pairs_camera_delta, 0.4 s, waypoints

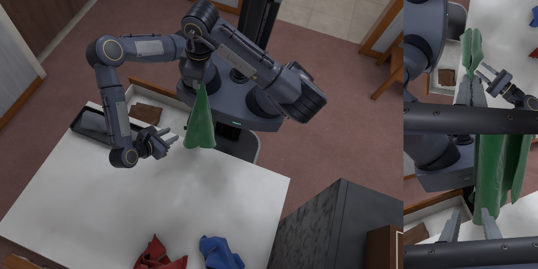R -111 0 1050, 57 -31 76, 73 62 -29, 34. L -13 -148 836, -4 47 88, -27 84 -46, 2. Base. Camera 1940, 5 -47 -88

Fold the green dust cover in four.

R: position x=+10 y=-13 z=+21 rotation rx=-0.4 ry=+2.1 rz=+4.0 | L: position x=+0 y=+0 z=+0 grip=-2 | base forward=+0 left=+0 turn_left=+0.0
